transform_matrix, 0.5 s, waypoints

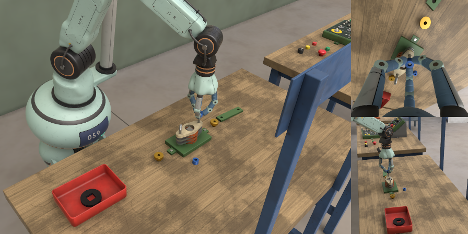R 427 134 105, 0 -2 -100, 99 -15 1, 14, tips 0 -14 146, 13 7 147, -14 8 146. Base. Camera 911 -649 791, -47 63 -61, 78 62 5
matrix: 0.150 0.989 0.003 0.427 0.989 -0.150 -0.020 0.134 -0.019 0.006 -1.000 0.105; gripper: 0.014; thumb: 0.000 -0.014 0.146; index: 0.013 0.007 0.147; middle: -0.014 0.008 0.146
base: 0.000 0.000 0.000

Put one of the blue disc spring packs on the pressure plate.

matrix: 0.150 0.989 0.003 0.427 0.989 -0.150 -0.020 0.134 -0.019 0.006 -1.000 0.078; gripper: 0.000; thumb: 0.000 -0.008 0.144; index: 0.005 0.003 0.143; middle: -0.005 0.003 0.142
